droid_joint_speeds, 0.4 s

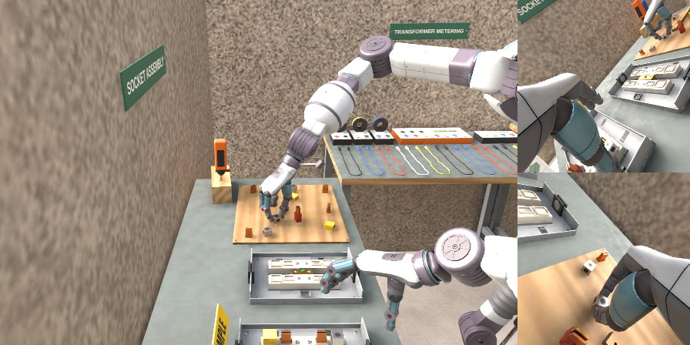R joints 113 43 -124 97 63 -26 41, 758 -158 886, -1 0 -100, 84 54 0, 7, tips 22 38 153, 24 77 154, 9 54 89. L joints 62 89 -70 131 25 -26 50, 557 345 971, 31 -4 -95, -84 45 -30, 119, tips 22 14 152, 30 -130 154, 6 -130 154. Torso joints 514. Base. Camera 698 1068 1592, 9 -91 -41, -100 -9 -1

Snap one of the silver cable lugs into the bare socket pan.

[0.09, -0.08, 0.09, -0.02, 0.72, -0.01, -0.91, 1.00, 0.000, 0.000, 0.000, 0.000, 0.000, 0.000, 0.000, 0.000, -0.011, -0.01, -0.01, -0.01, -0.01, 0.00, 0.01, 0.00, 0.00, 0.000, 0.000, 0.000, 0.000, 0.000, 0.000, 0.000, 0.000, 0.000, 0.002, 0.000, 0.000, 0.000]
